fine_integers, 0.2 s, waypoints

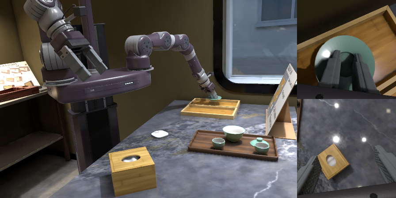R 417 -178 417, 43 39 -81, 67 -74 0, 94. L -27 812 64, 7 58 -81, 99 -12 1, 24. Base. Camera 1040 -410 503, -81 52 -26, 56 83 -8
41673,-17798,41710,-26078,-10066,-8344,9400,-2747,81234,6422,-19926,-17654,-6426,2351,0,0,0

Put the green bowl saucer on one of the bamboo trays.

41683,-17763,41710,-26081,-10071,-8355,9400,-2652,81208,4724,-19908,-17641,-6441,2635,-10,5,0
